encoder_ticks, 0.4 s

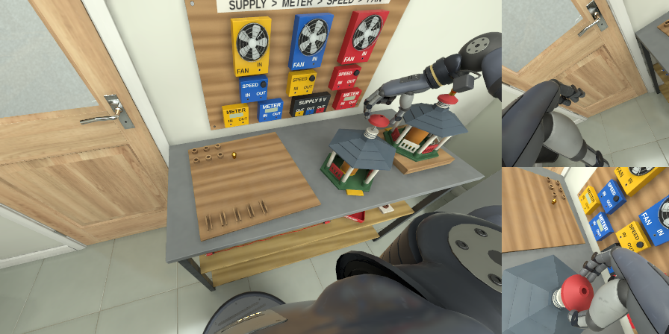R joints 81 100 -71 82 118 -74 -54, 407 -597 263, 4 -4 -100, 83 56 1, 52, tips 14 9 124, 24 77 125, 6 75 126, -10 41 62, -22 39 56. L joints 90 87 -64 131 82 -83 44, 420 340 312, 0 0 -100, -100 0 0, 96, tips 15 12 123, 21 -106 124, 4 -106 125, -13 -107 122, -28 -104 102. Torso joints 710. Base. Camera 121 -32 598, 59 -27 -76, -41 -91 0
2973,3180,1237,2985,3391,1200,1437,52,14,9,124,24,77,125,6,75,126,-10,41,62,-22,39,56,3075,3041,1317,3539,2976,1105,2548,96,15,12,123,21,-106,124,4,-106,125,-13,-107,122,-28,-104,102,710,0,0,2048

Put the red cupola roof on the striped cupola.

2967,3184,1225,2987,3398,1216,1427,37,15,14,124,23,74,126,6,73,125,-10,42,62,-21,39,56,3075,3041,1317,3540,2976,1105,2549,96,15,12,123,21,-106,124,4,-106,125,-13,-107,122,-28,-104,102,710,0,0,2048
